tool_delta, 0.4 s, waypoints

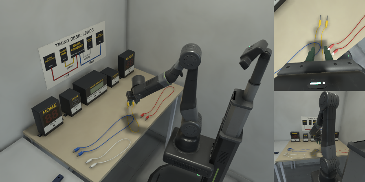R 21 996 1204, -11 94 31, 94 0 34, 30. Base. Camera 1131, 3 60 80, 100 -4 0

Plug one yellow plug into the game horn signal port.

R604510615492511521500 B500500500
